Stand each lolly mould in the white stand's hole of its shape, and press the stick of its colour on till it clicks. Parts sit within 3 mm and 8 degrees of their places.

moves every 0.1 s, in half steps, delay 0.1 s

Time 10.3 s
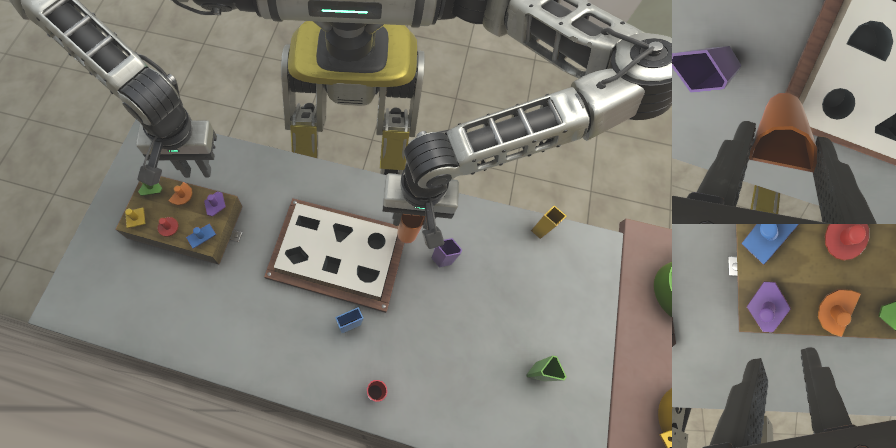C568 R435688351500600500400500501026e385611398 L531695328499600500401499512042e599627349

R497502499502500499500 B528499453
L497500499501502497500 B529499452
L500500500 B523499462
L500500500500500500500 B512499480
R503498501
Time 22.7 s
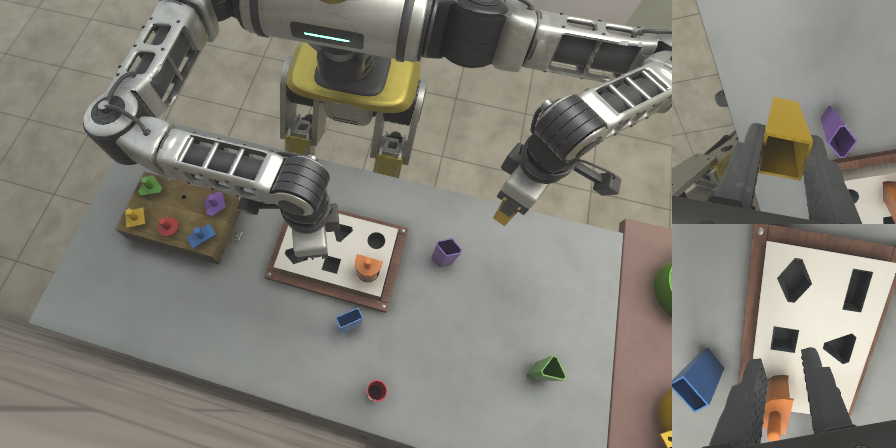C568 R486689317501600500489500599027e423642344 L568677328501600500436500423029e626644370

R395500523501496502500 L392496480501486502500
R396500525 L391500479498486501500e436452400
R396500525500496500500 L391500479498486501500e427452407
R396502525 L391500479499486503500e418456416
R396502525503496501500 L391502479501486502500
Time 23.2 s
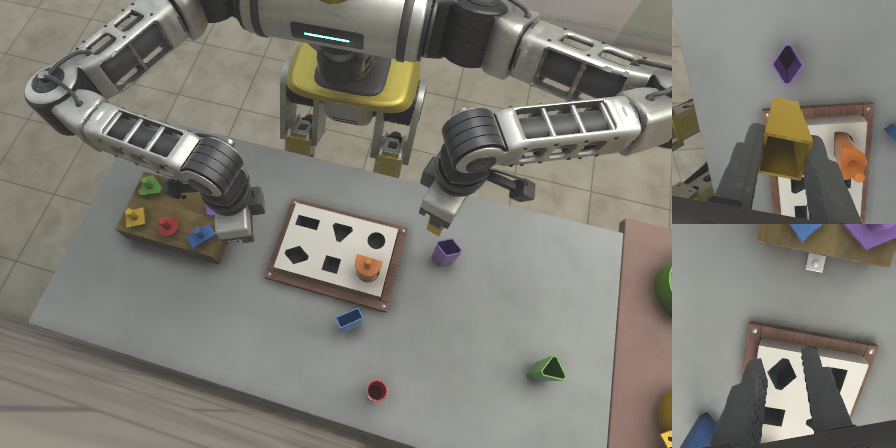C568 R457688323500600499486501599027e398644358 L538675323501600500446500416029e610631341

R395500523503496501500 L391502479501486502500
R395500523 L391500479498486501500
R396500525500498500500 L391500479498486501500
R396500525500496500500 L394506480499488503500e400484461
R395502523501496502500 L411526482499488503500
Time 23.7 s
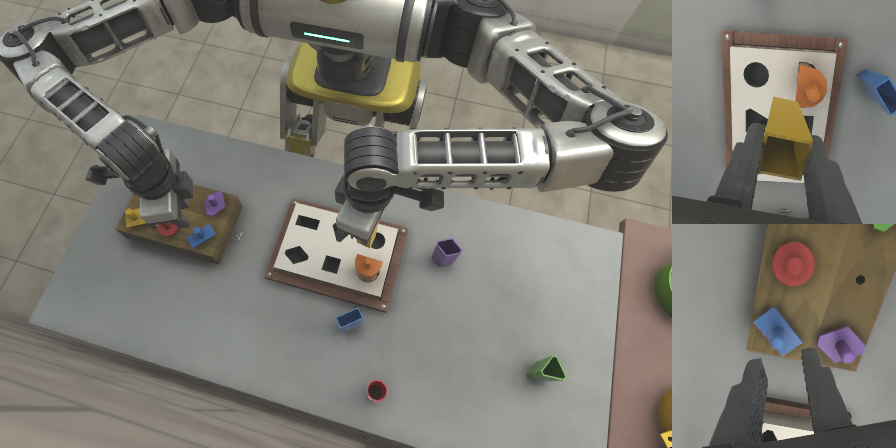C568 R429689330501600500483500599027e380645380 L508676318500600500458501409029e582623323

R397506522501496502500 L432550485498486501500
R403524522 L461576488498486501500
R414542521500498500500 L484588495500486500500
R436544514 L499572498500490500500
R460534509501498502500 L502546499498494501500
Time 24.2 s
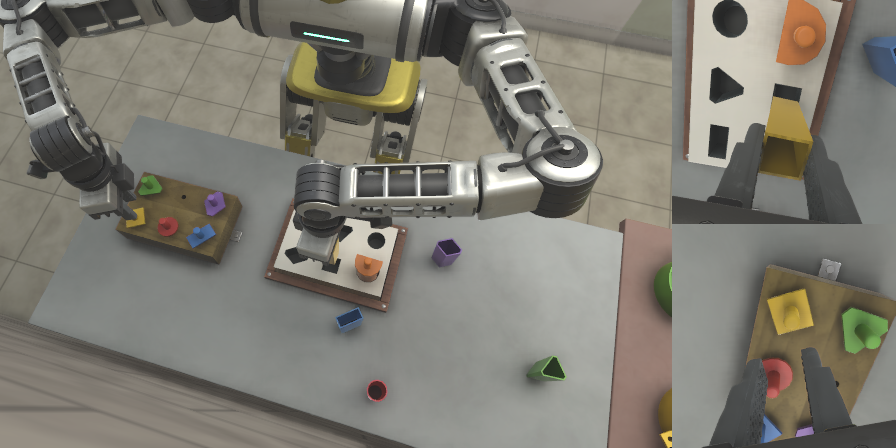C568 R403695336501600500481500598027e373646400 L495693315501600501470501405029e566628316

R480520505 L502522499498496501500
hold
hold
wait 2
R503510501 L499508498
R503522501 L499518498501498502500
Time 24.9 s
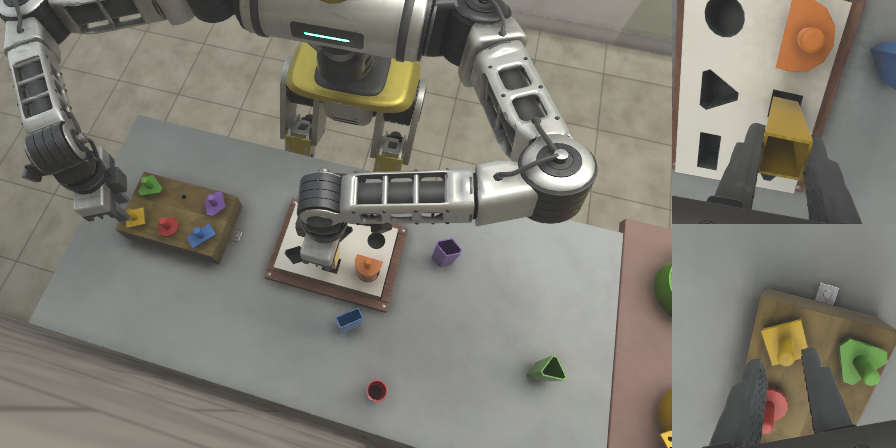C568 R399699337500600500480500598027e372648404 L495697315500600500472500404029e566631316

R503528501 L500528500
R503528501 L502532499500498500500
R501528502 L500532500
R500524500 L500530500e495508498
R500518500 L500522500
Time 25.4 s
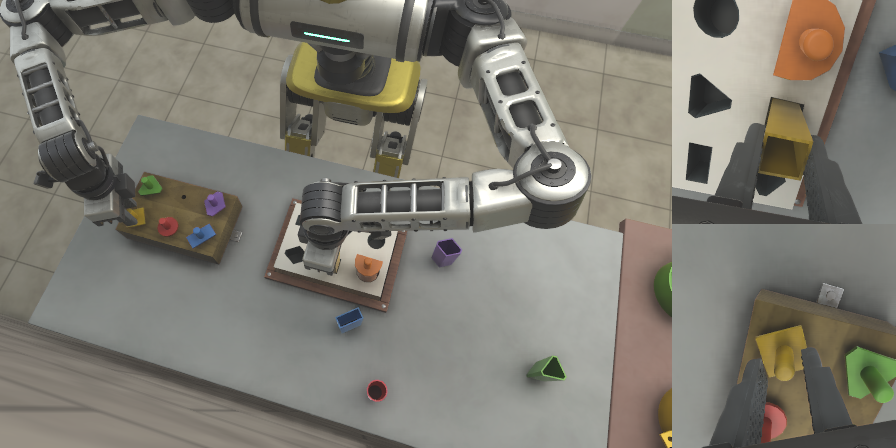C568 R400706338500600501480499598027e372649404 L495704315500600500473500404029e566635315

R500512500 L500512500
R500506500 L500506500
hold
L500500500
R500500500500500500482 L500500500500500500514
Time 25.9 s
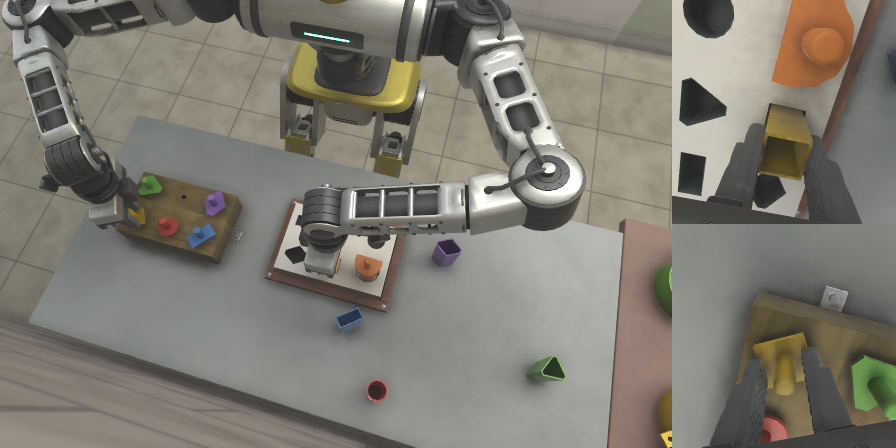C568 R399709337500600501480499598027e372650404 L495708315500600500473500404029e565636315

hold
hold
hold
R500498500500500500495 L500498500
R500486500 L500484500
R500468500 L500468500
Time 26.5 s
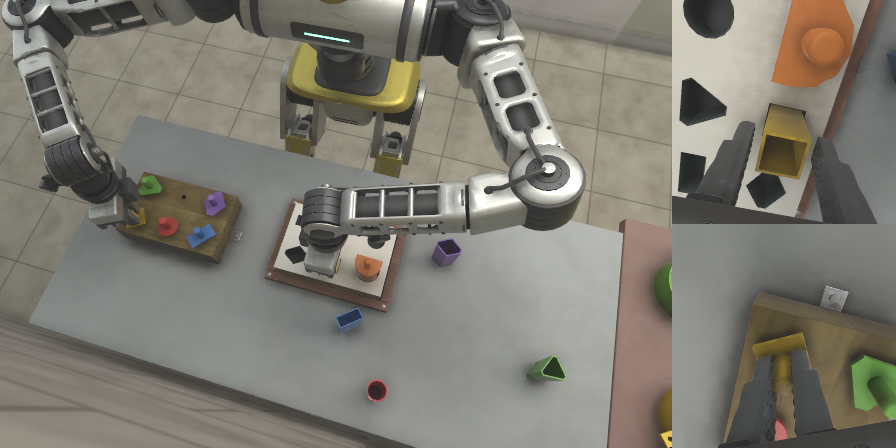C568 R399708337500600501480499598013e372650404 L495707315500600500473500404043e565636315

R500442500e498480501 L500444500
R502420499e497472499 L505428497500504500500
R518414496500504500500 L523438488500510500500
R538424492500508500500 L545462478500518500506
R564446486500510500500 L569482463500524500500
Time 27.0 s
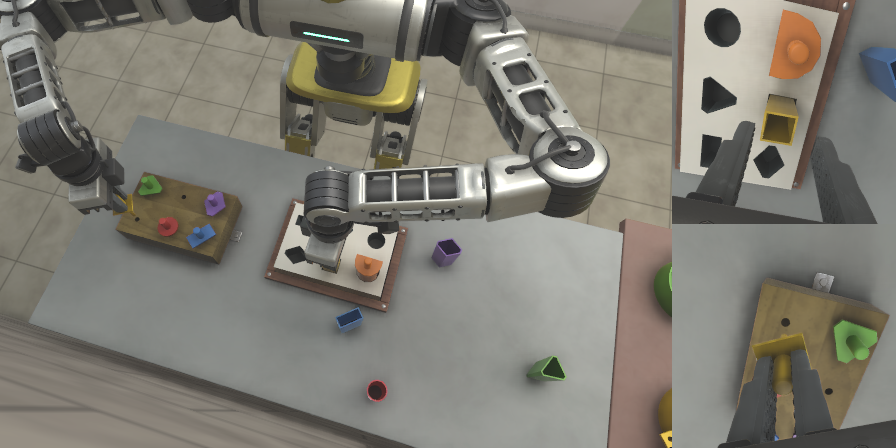C568 R403688337500600500483500599013e373644401 L500692312499600500466499406049e572629317

R586472479500514500500 L586494452502526499500
R598490478500516500500 L593500449502528499500
R600498477500514500500 L596502450500528500500
R602500476499514498500 L596502450499528498500e567506536
R602500476499516498500 L596500450499528498500
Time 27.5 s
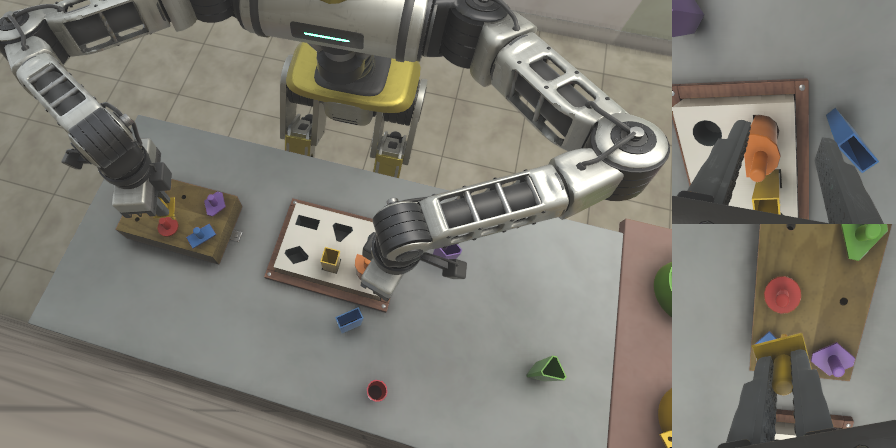C568 R427684331499600500494500600013e378643385 L522691300499600500445500416049e589632323

R602500476499516498500e548490422 L595500448500530500500e528504520
R603500478500516500500 L595502448500530500500e545514531
R603502478500516500500 L596500450498528501500e539518529
R602502476499514498500 L597500452500528500500e535512529
R600500477499514498500 L596498450500528500500e524506521
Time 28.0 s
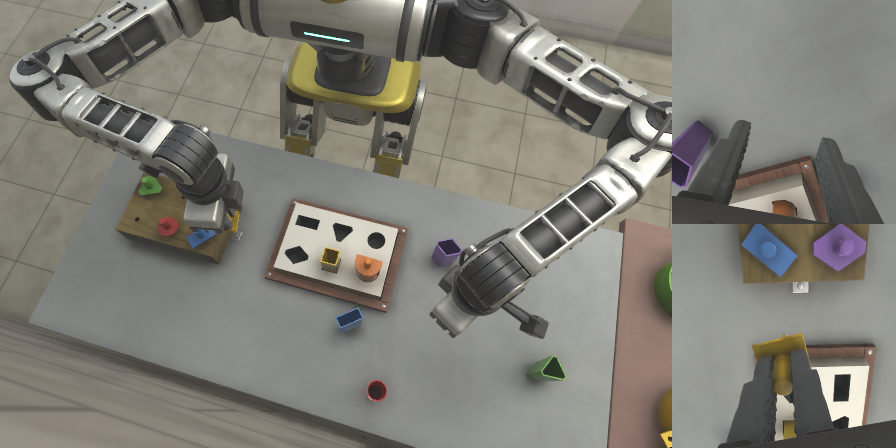C568 R458684324500600500511500599013e396641360 L552691284499600500423500436049e604635334

R600498477500516500500 L593500449499530498500e517506516
R602500476500516500500 L593504449499530498500e513508512
R602500476499514498500 L593508449500528500500e504506504
R597500478499514498500 L588524453500528500500
R587502481500514500500 L580540458497528499500
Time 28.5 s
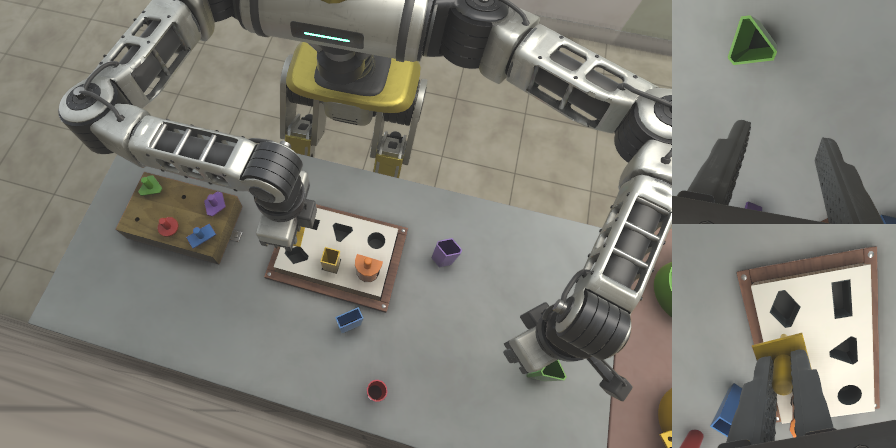C568 R483684318500600501524500597013e415640348 L575693272499600501410500456049e607636336

R564508486497512499500 L558544469497522499500
R540516491497508499500 L537536479499516498500
R515512495 L515518490
R504504498 L503506496
L500500500500500500500
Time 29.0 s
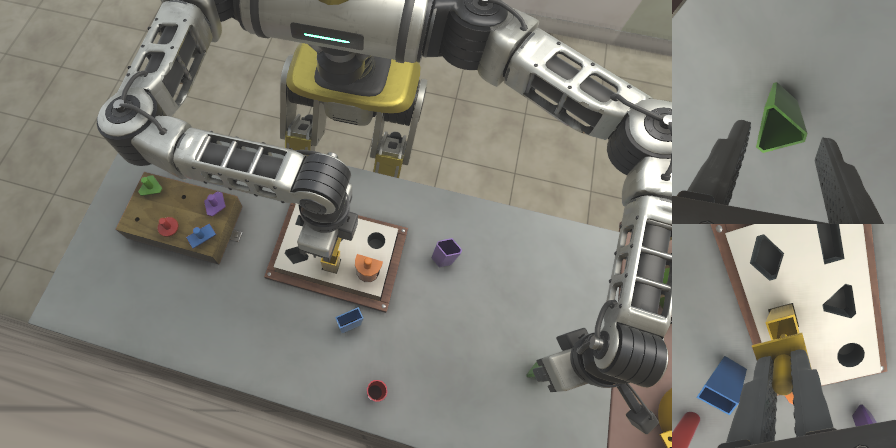C568 R496686315500600500531500595013e429640343 L586701266500600500404500470049e606640335

hold
hold
R500512500
R500528500500502500500
R500544500
R500552500 L500502500
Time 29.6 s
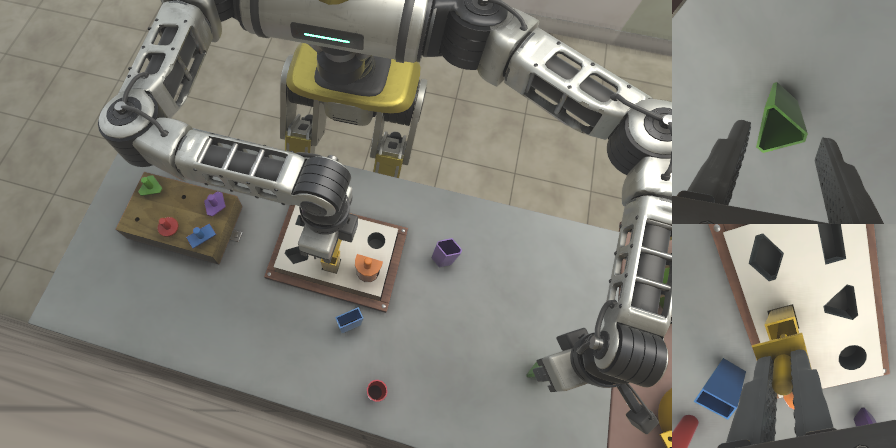C568 R496689315500600500532500595013e429642343 L586701266500600500404500470049e606640335

R500546500 L500508500
R500534500 L500514500
R500524500 L502516499
R500520500 L501518497
R499522498 L499518498
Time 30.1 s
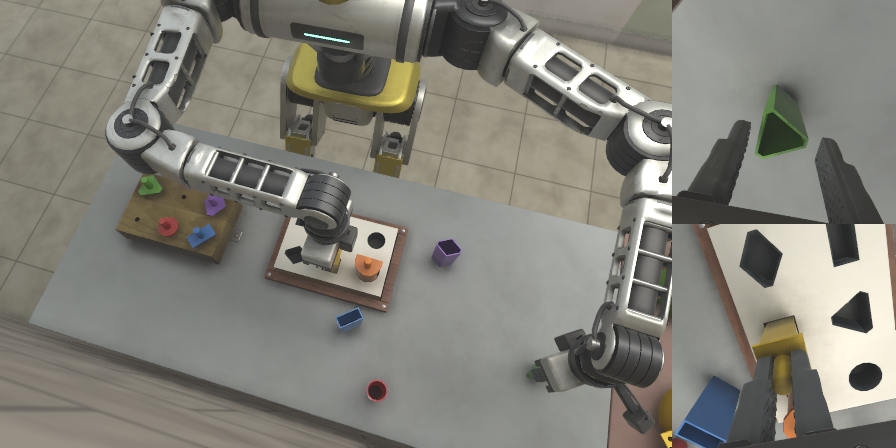C568 R496700315500600500532500595013e429647343 L587704266500600500404500470049e605641335

R499524498 L500518500
R498524501 L500518500
L499516498
R500514500 L499510498
R500504500502500499514 L501506497500500500484
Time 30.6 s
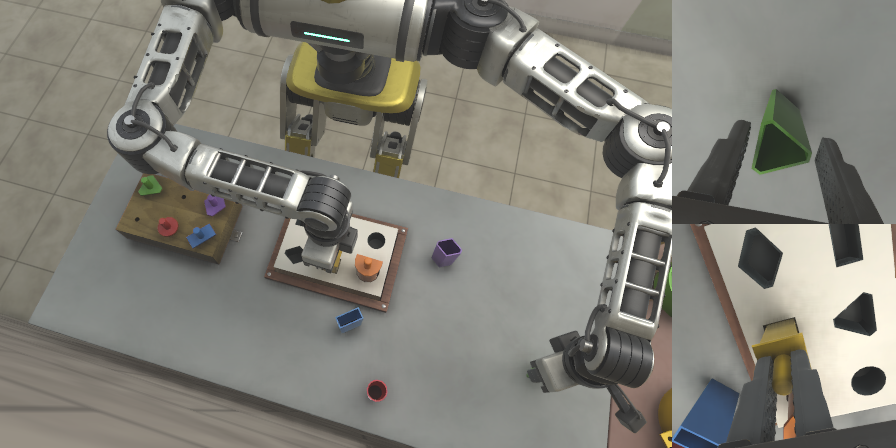C568 R496702315500600499532501595013e429648343 L586708266500600500404500470049e605642334

R500502500 L501504497
hold
hold
R500496500 L500498500
R500486500 L499486503500498500497
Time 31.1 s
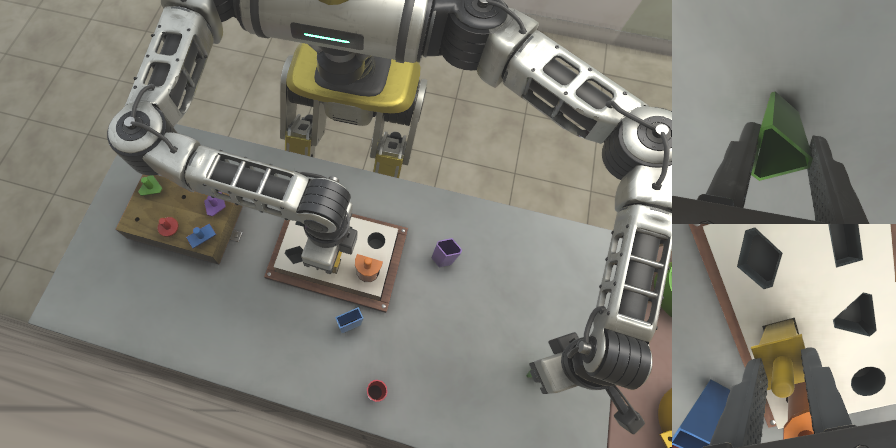C568 R496702315500600500532500595027e429648343 L586709265500600500404500470035e605643334

R500470500 L496468504500492500500
R498450501 L484442513500474500500
R493440504 L471422523500458500500
R474454511500498500500 L458412532500450500500
R455474518 L450414539500446500500e508468512
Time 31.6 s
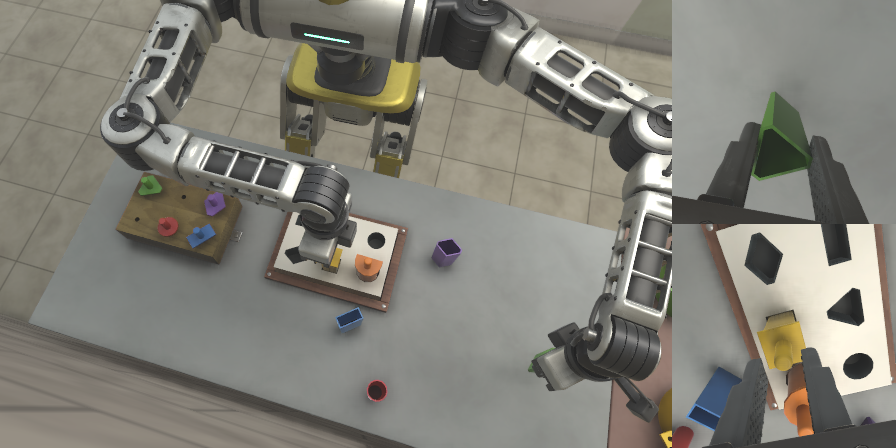C568 R495692316500600500532500595027e428643343 L583697268500600500411500453035e607639336

R431488528500498500500 L444422544502444499500
R413496537500496500500 L438430547502442499500
R406502540501496502500 L432450552500436500500
R406502540501496502500 L427470555500432500500
R406500540 L429488556501432502500
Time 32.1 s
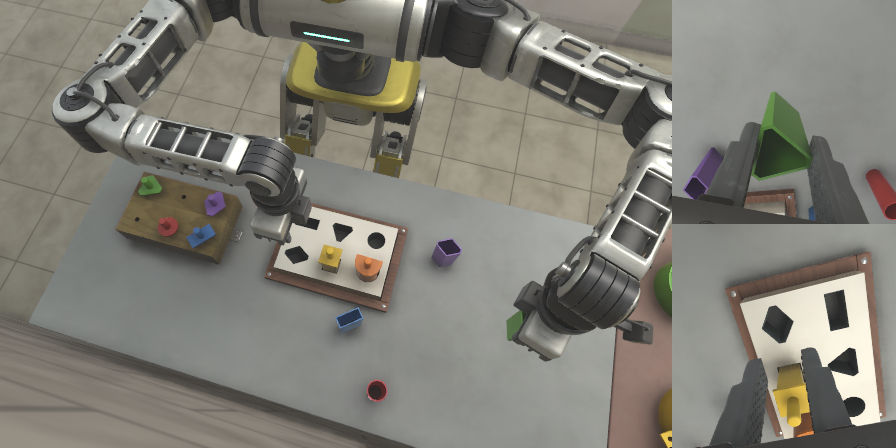C568 R475689324500600500529500596027e409642351 L567677281500600499449500414035e608632339

R404500541502496499500 L427496555501432502500
R404500541 L426500557500430500500e489486492
R404500541501496502500 L426500557500430500500e483478488
R404500541501496502500 L428500556501430502500
R405500539501496502500 L427500555501430502500
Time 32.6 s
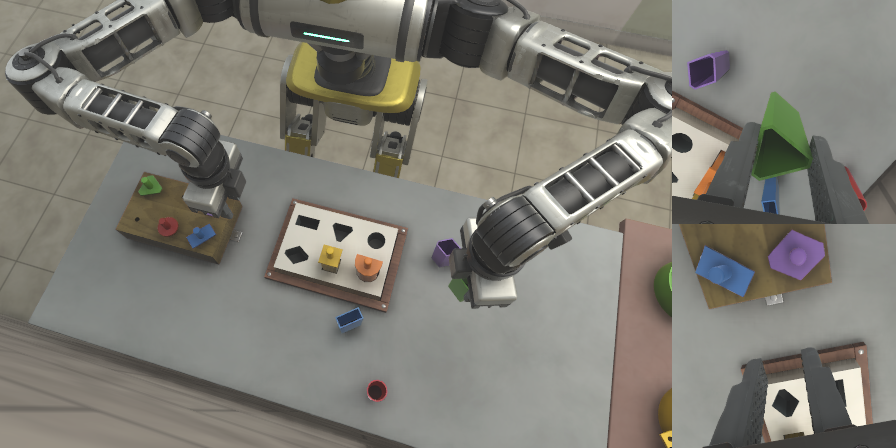C568 R449689335500600500526500597027e386643370 L547675296500600499511499401035e606629337

R405500539500496500500 L427500555500430500500
R404502541500496500500 L428500556500430500500
R404504541 L428500556500430500500
R407508538501498502500 L427500555501430502500e450466476
R412526535501496502500 L427504555501430502500
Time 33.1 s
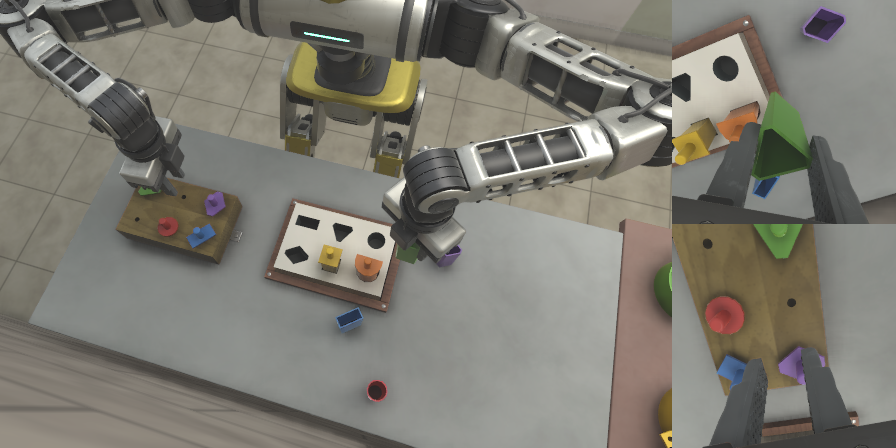C568 R423689346500600500522500597027e373645398 L527676312500600499569499428035e596624330

R421542535 L428512556500432500500
R442542527500498500500 L431534555500434500500
R463534516500498500500 L436556550501434502500
R483518506 L446574540501434502500
L458580532500438500500
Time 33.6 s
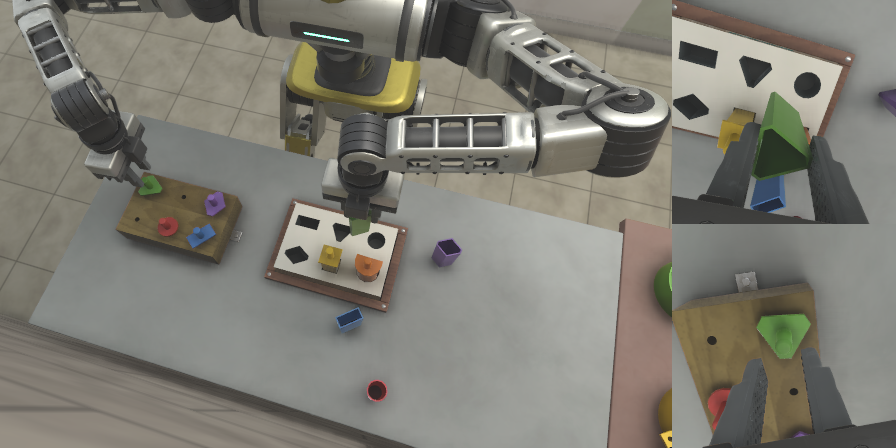C568 R405698354500600500520500598027e371645418 L507683327500600500599500483035e579617323

L472564521500450500500
R500500500 L487540509501462502500
L496518502501478502500
hold
hold
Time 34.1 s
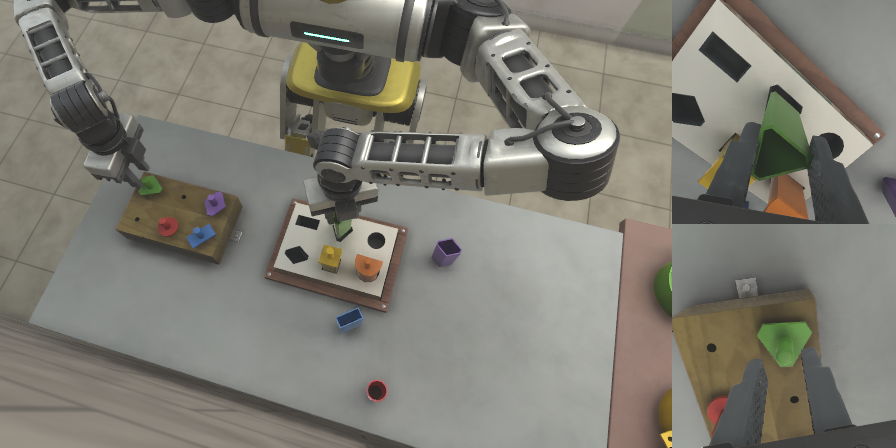C568 R404698354500600500520500598027e371645419 L501697332500600500597500524035e568621319

hold
R500512500 L500508500
R502522499 L500518500e495500498
R502528499 L502526499
R500528500 L500530500
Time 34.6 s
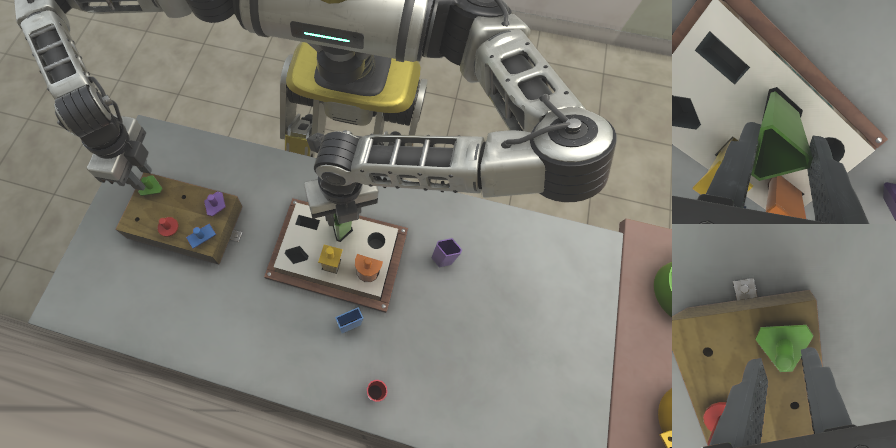C568 R404702354500600500520500598027e371646419 L501700332500600500597500524035e568621318

R500528500 L500532500
R500524500 L500530500
R500518500 L500522500
R500512500500500500482 L500512500500500500514
hold
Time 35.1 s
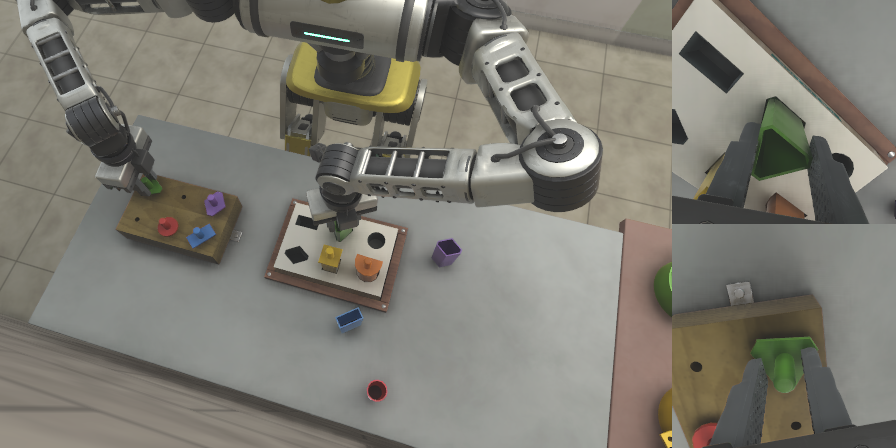C568 R404708354500600500520500598018e371647419 L501707332500600500597500524049e566625317

R500502500 L500502500
hold
R500500500 L500498500
R500488500500500500495 L500486500
R500468500 L500470500
R500440500 L500448500
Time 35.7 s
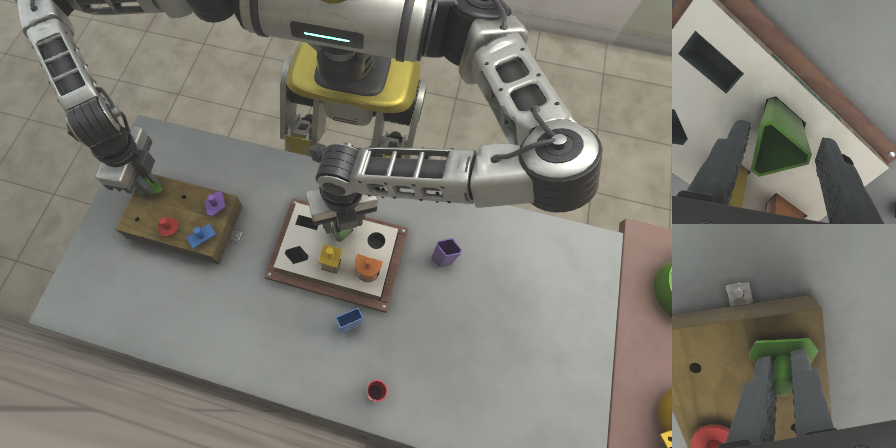C568 R404708354500600500520500598013e371647419 L501706332500600500597500524049e566625317

R502418499500496500500 L501434497
R514414497500480500500 L502440486500498500500
R532422493500462500500 L503456470500496500500
R555448486501446502500e501486444 L503478443500494500500e507496505
R576474482503434501500 L504492419500492500508
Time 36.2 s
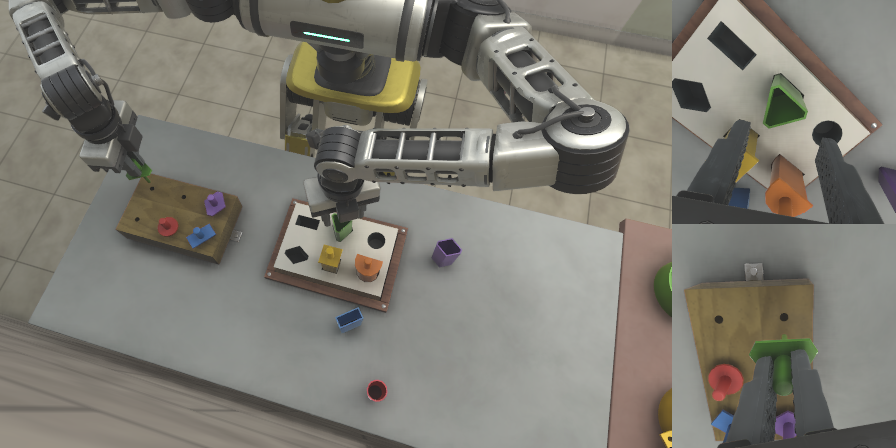C568 R407687354500600499505501600013e371644415 L501692329500600500597500526049e571619320

R586492479502430499500 L507500407500492500500
R590500479500432500500 L506502401500492500500
R593502480500432500500 L505504399500492500500
R594500478499430498500 L506510401500492500500
R594500478499430498500e539494409 L506528414497490499500
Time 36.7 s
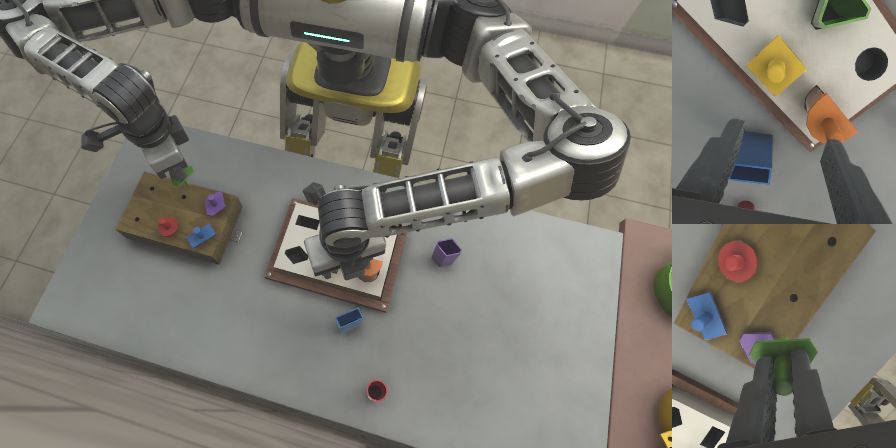C568 R431684348499600500444499583013e375643392 L502691303500600501594500533057e572622319

R592500478500430500500 L504544433497492499500
R592500478500432500500 L502544459498494501500
R592500478500432500500 L501534479
R593500480500430500500 L499518494498498501500
R592500478501430497500
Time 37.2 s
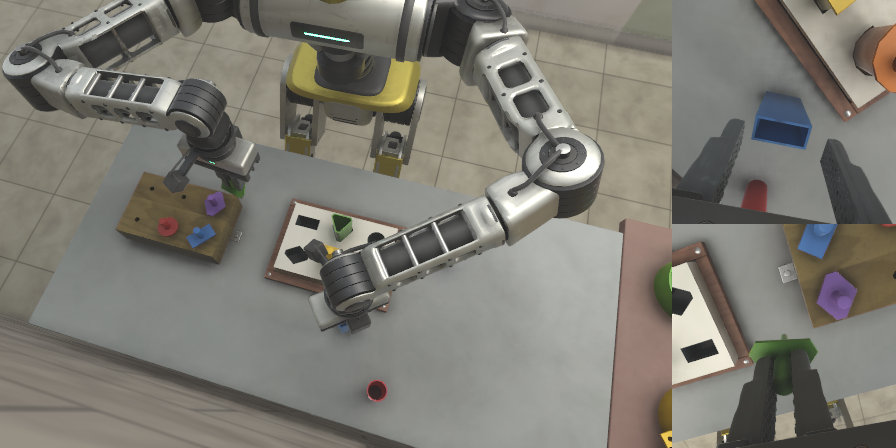C568 R456684342499600500404499530013e390642366 L504700288500600500592500539057e568629316

R592500478501432497500
R592500478500432500500
R592500478498430501500
R590500479499430498500
R584500480499430498500
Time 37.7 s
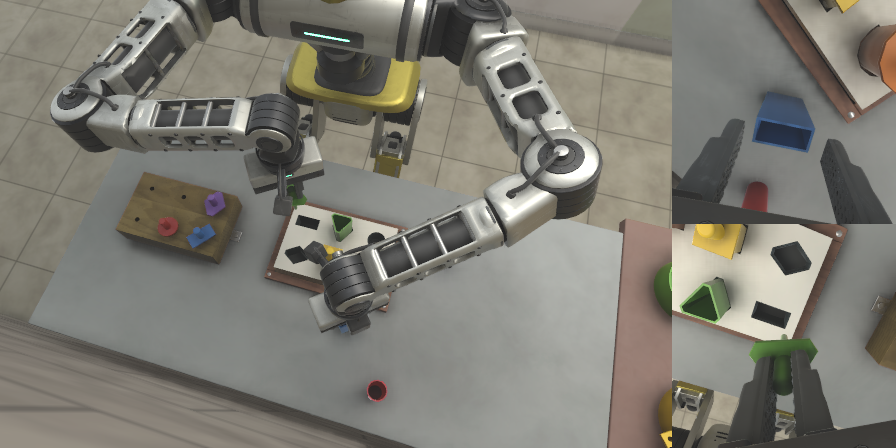C568 R482684336499600500407499464013e413642349 L503701288500600500592500539057e568629316

R574502483499432498500
R555510488500446500500
R534516492500462500500
R516512496499480498500
hold
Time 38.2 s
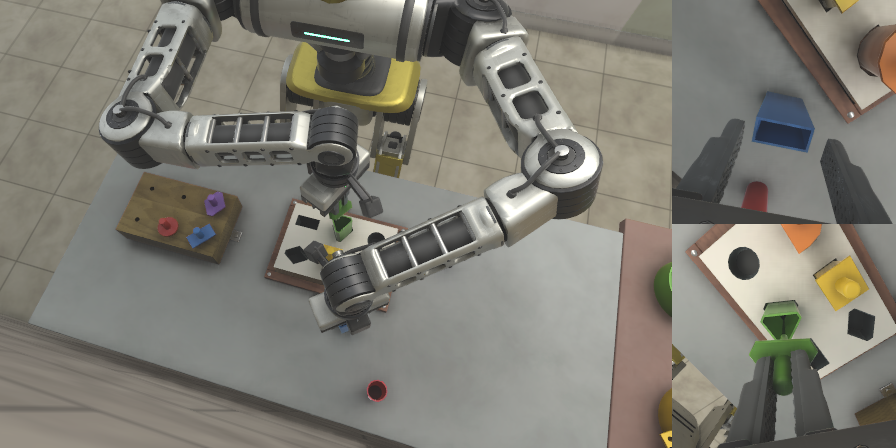C568 R500686332499600501439500421013e429643343 L503701288500600500592501539057e568629316

hold
hold
R497512499500502500500
R496528497500504500500
R497542499
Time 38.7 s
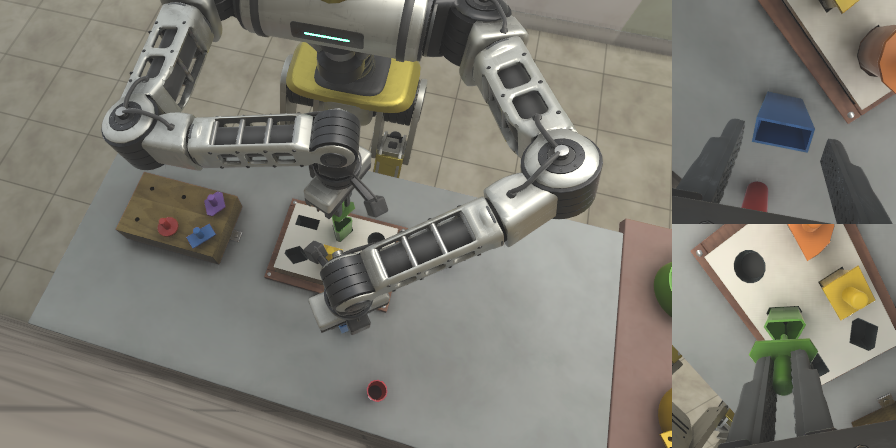C568 R500688332500600500441500419013e429644343 L503701288500600500592501539057e568629316

R499550498500502500500
R500544500 L500506500
R500534500 L500514500
R500524500 L500518500
R500520500 L497518499
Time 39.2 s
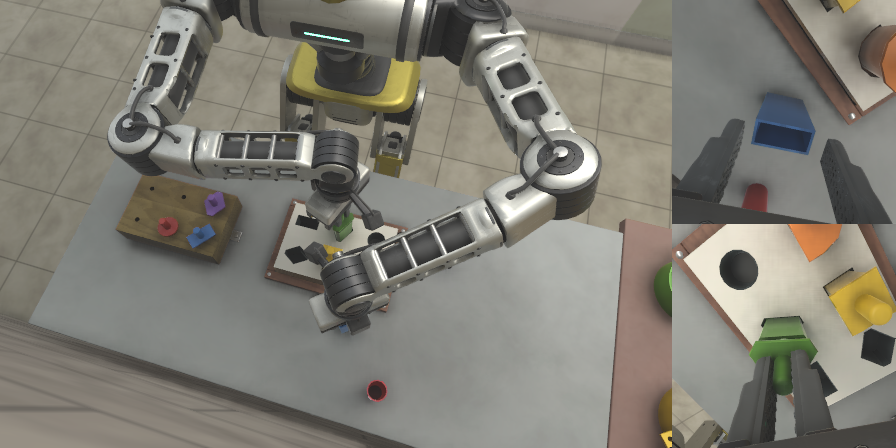C568 R500699332500600500440500420013e428650343 L503703288500600500592500539057e568630316

R500522500 L497518499
R500524500 L500518500
R499524498 L502516499
L501514497
R500514500 L501512497
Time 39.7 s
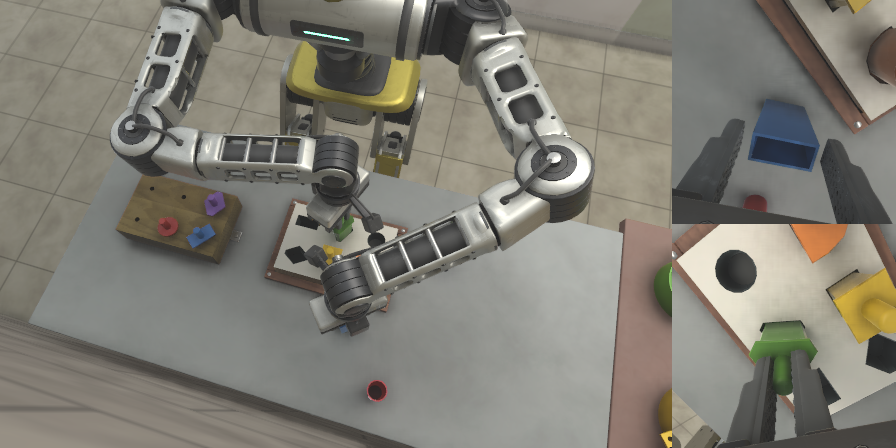C568 R500702332500600500440500420013e428651343 L503707288500600499592501539057e567632316

R500504500 L499508498
R500502500
R498502501500500500514 L500500500500500500484
hold
hold
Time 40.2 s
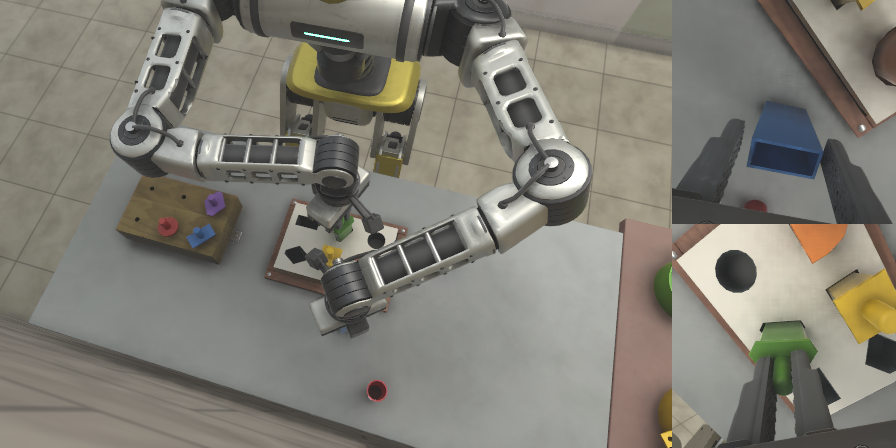C568 R500702332500600500440500420025e428651343 L503709288500600500592501539057e567633315

hold
R500498500
R500486500 L500500500500500500497
R500470500 L500498500
R499450498500502500500 L500486500
R493440499500504500500 L500470500e499480503
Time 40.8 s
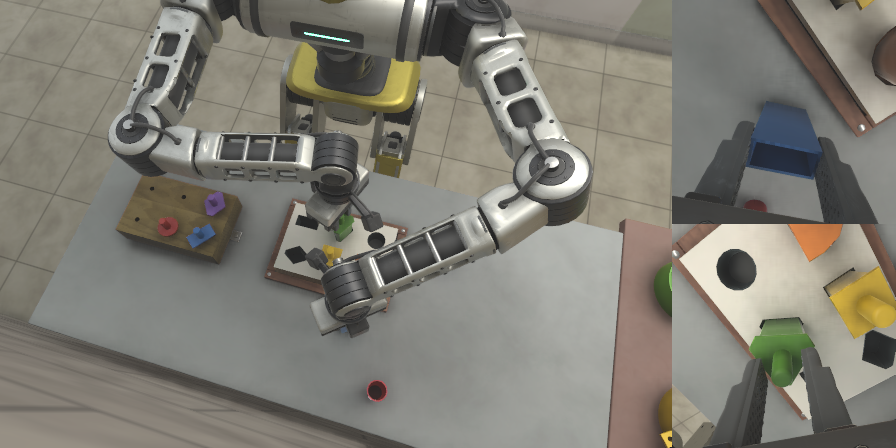C568 R500699332500600500440500420027e428649343 L503709288500600500592500539044e567633315

R472454498500510500500 L500446500e501468506
R447474497500518500500 L498422501
R421490495500526500500 L496408509502504499500
R402498493500528500500 L491404522502510499500
R396500494500528500500 L482416545500516500500
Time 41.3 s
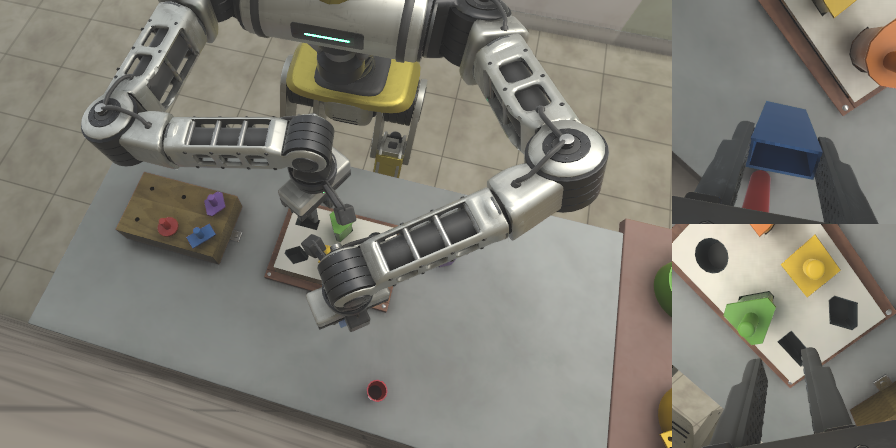C568 R489688331500600500429500429027e419645346 L503692288500600500592500538044e568625318

R396500494501528502500 L474432564500520500500
R394500495501528502500 L468454579500524500500
R394502493500528500500 L463476588500526500500
R395504492500528500500 L461490591500526500500
R398508493501528502500 L460498594502526499500
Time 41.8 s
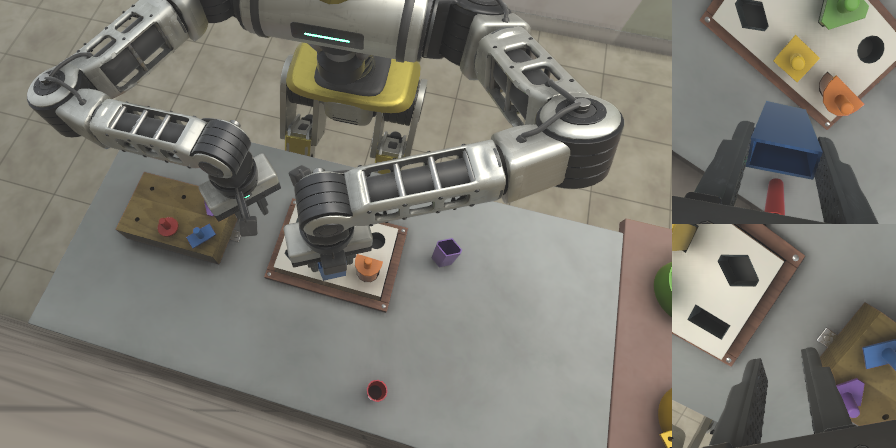C568 R460689329501600500413500451027e395646361 L496676306500600500598501519044e567616320

R402524493501528502500 L460504594502528499500e461482502
R412542495500526500500 L463514590500528500500
R435544495500520500500 L468536579500526500500
R460534496500514500500 L473558563500526500500
R481518498501508502500 L483574538501526502500
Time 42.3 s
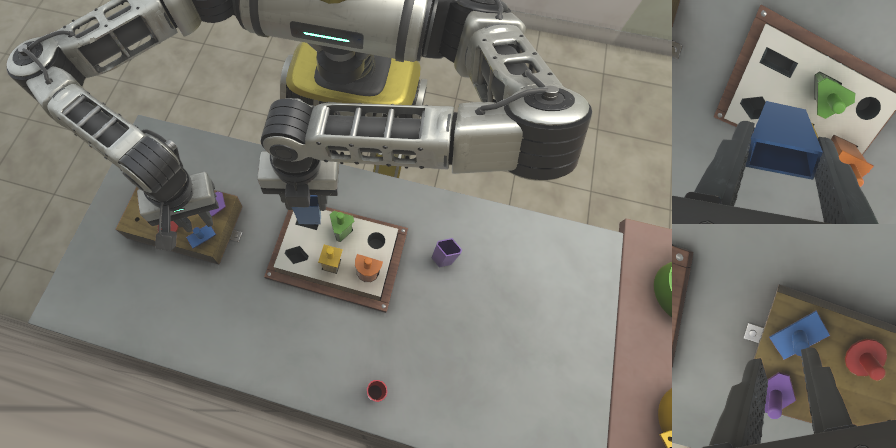C568 R435696328501600500404501473027e382649376 L485679331500600499600500493044e556613320

R494506501 L491580518503526501500
L498564505502520499500
L501538502500514500500
L501516502
R502500499 L500504500
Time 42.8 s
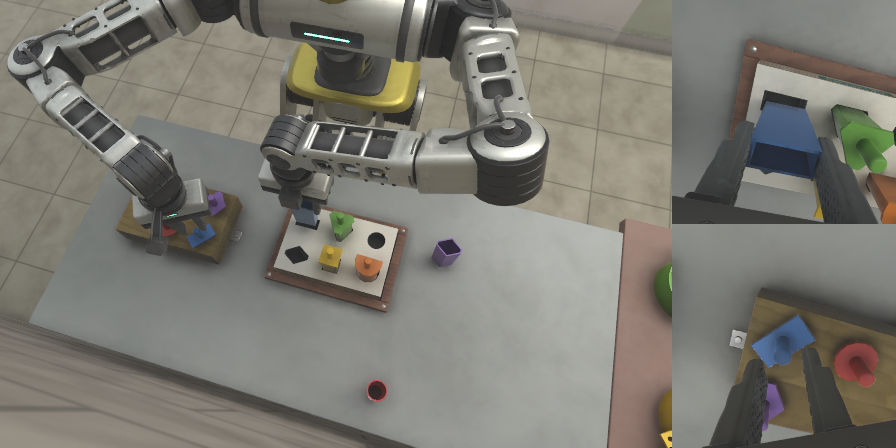C568 R433698328500600501403500477027e382650378 L483697337500600500596500473044e549621317

hold
hold
R500512500 L500508500500502500500
R503522501 L500518500
R503528501 L500528500
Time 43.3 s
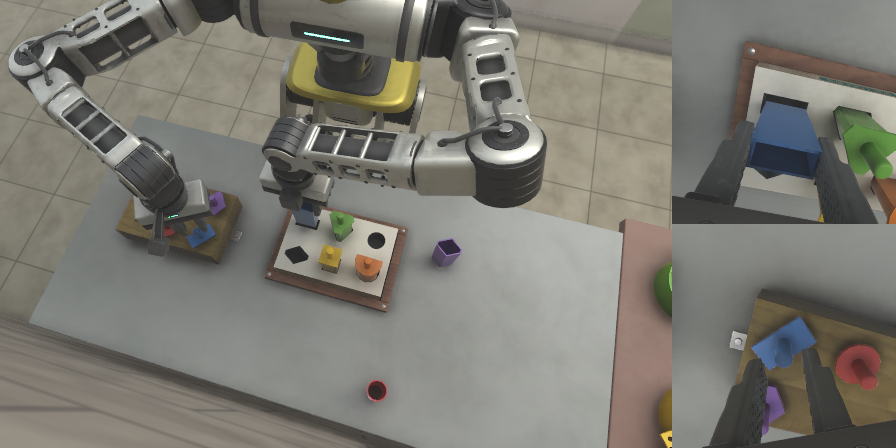C568 R433700328500600500403500477027e382651378 L483698337500600500596500472044e549622317

R502530499e497504504 L500532500
R500528500 L500532500
R500524500 L500530500
R500520500 L500522500
R500512500498500501482 L500512500500500500514
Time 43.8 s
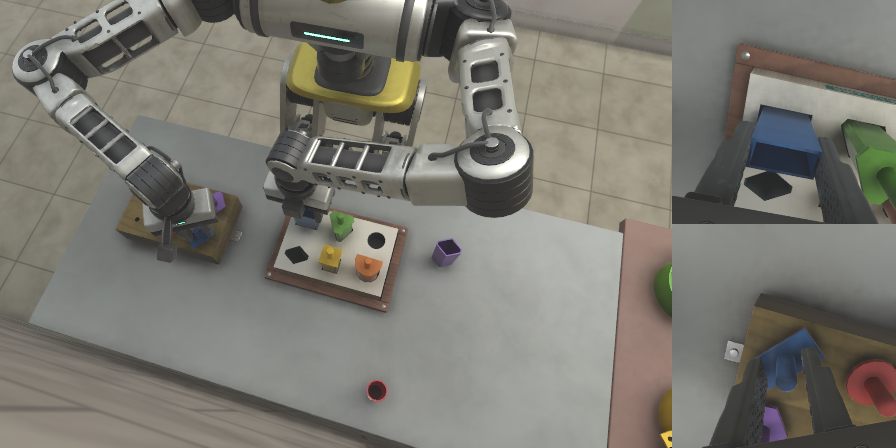C568 R433708328500600501403500477027e382653378 L483707337500600500596500472044e547626316

R500506500 L500506500
hold
hold
R500498500 L500498500
R500488500500500500495 L500484500
R500470500 L500466500
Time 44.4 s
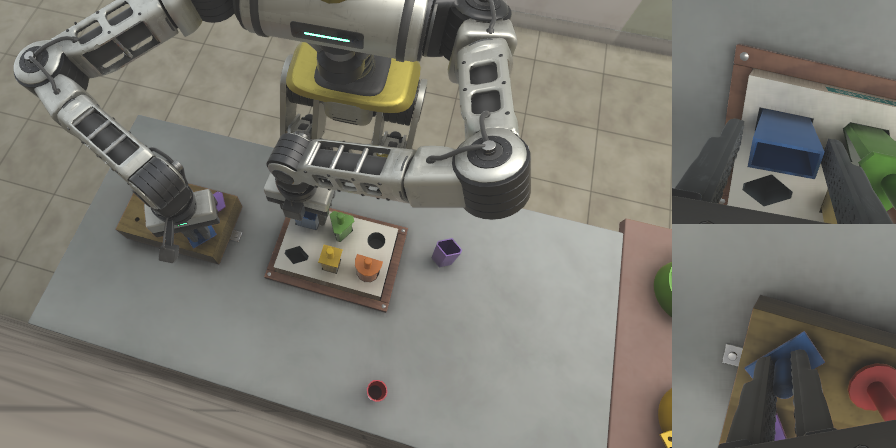C568 R433709328500600500403500477013e382653378 L483708337500600500596500472058e547627316

R500442500 L500442500
R503422501500502500500 L504428498500504500500
R518420504502512499500 L521440494500514500500
R535432507502522499500 L544462489500526500487e555480506
R561456510500534500500 L573484481500536500500e581494506
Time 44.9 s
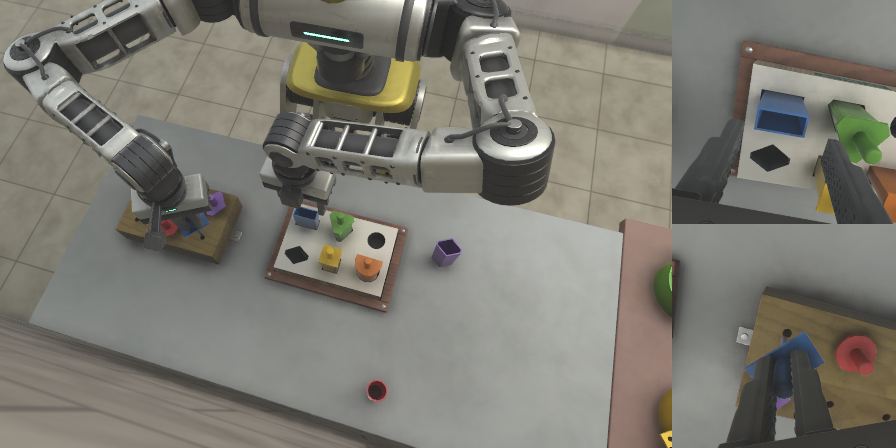C568 R435693328500600500402500481013e382647377 L485693336500600500594500467058e552620317

R584480516500542500500 L595496475500544500500e604508511
R598494518500544500500 L605500472500546500500e615516520
R601500519500544500500 L606500471500546500500e616522531
R601500519499546498500 L606500471502546499500e617524542
R601500519501546497500 L606502471501546497500
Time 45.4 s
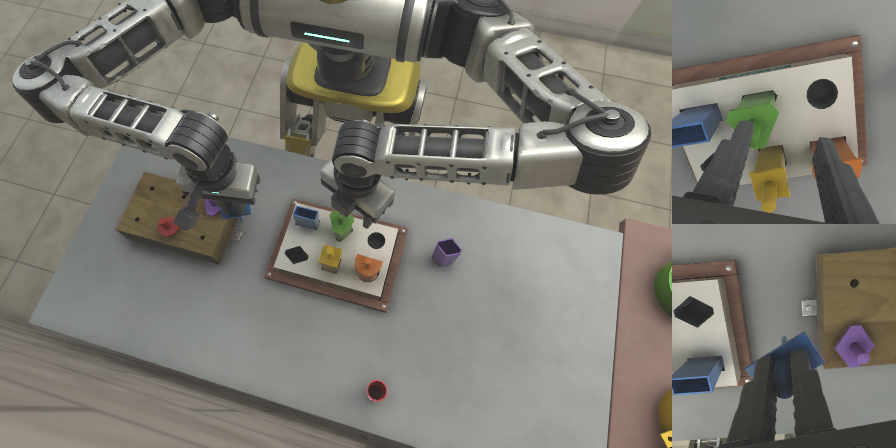C568 R457687332499600500402499518013e393644363 L510691330499600500574500433045e581622322

R598500518502546499500 L606504471499546498500
R588500514500544500500 L606506471500546500500
R564500511499536498500 L601524474500546500500
R539500507499526498500 L589542478499544498500
R517500503500514500500 L567544482499536498500
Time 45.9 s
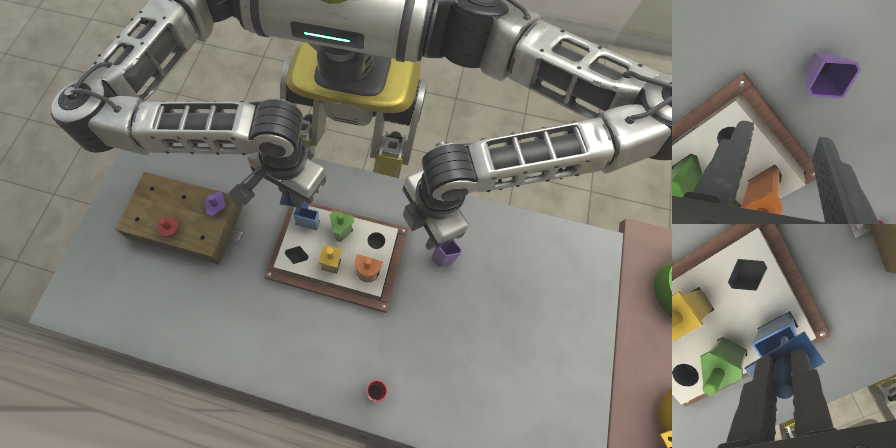C568 R481686336500600500416500555013e411642349 L539694322499600500539500408045e609632339

R504500500500504500500 L543536487499526498500
L520520495499514498500
hold
L500500500
hold
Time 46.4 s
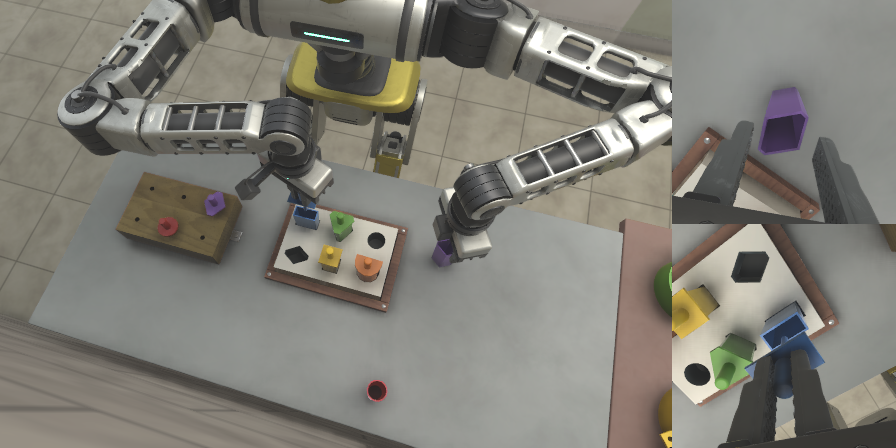C568 R484686337500600500420500560013e413642348 L549701319500600500520500402045e615638347

R500502500
R497514499
R497528499
R499542498
R499550498 L500502500
R500544500 L500508500
